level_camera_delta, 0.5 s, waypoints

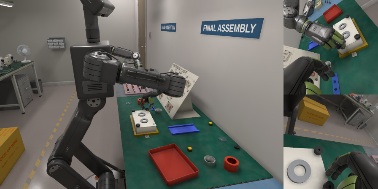R 26 498 1013, -7 100 3, -86 -7 50, 25, tips 18 32 123, 23 72 125, 6 73 125, -10 40 66, -21 40 59. L -13 412 1216, 0 100 -1, -43 1 90, 61, tips 15 -9 125, 23 -85 126, 6 -84 125, -10 -40 66, -22 -39 60. Base. Camera 564, 0 37 93, 100 1 0

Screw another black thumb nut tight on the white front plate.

R504502505498500493502t496494502i500497500m500494500r500500500l500500500 L499500501500500500501t500500500i500500499r500500500l501500499 B500500500
